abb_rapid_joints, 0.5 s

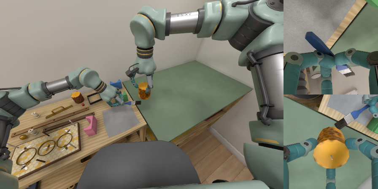R joints 120 18 -103 97 -93 101 -156, 457 -39 251, 0 0 -100, 94 33 -1, 56, tips 0 -33 146, 30 18 146, -35 20 146. L joints 81 44 -84 108 -102 75 31, 477 89 103, 1 -54 -84, 99 -12 9, 2, tips 0 14 132, 4 1 128, 0 -9 133. Torso joints 331. Base. Head -4 45. Camera 108 -4 548, 70 -5 -71, -6 -100 0
T_ROB_R: MoveAbsJ [119.9,17.8,-103.3,97.4,-93.4,100.7,-155.7], vmax, fine, tool0;
T_ROB_R: g_MoveTo 56.3;
T_ROB_R: Set_thumb [0.0,-33.4,146.3];
T_ROB_R: Set_index [29.6,18.0,146.2];
T_ROB_R: Set_middle [-34.9,20.4,146.1];
T_ROB_L: MoveAbsJ [81.5,44.3,-83.5,108.5,-101.8,74.5,31.0], vmax, fine, tool0;
T_ROB_L: g_MoveTo 1.8;
T_ROB_L: Set_thumb [0.0,13.6,132.1];
T_ROB_L: Set_index [3.6,1.1,128.3];
T_ROB_L: Set_middle [-0.2,-9.3,133.3];
Set_torso [330.7];
Set_base [0.0,0.0,0.0];
Set_head [-3.7,45.0];

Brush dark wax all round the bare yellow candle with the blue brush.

T_ROB_R: MoveAbsJ [120.0,17.7,-103.3,97.2,-93.3,100.8,-155.9], vmax, fine, tool0;
T_ROB_R: g_MoveTo 41.4;
T_ROB_R: Set_thumb [1.0,-18.4,141.9];
T_ROB_R: Set_index [8.8,6.7,137.3];
T_ROB_R: Set_middle [-14.1,10.2,140.0];
T_ROB_L: MoveAbsJ [84.8,45.5,-82.2,108.3,-99.2,78.0,29.2], vmax, fine, tool0;
T_ROB_L: g_MoveTo 0.0;
T_ROB_L: Set_thumb [0.0,3.2,125.5];
T_ROB_L: Set_index [-4.3,3.0,122.9];
T_ROB_L: Set_middle [10.4,5.8,120.8];
Set_base [0.0,-0.2,0.0];
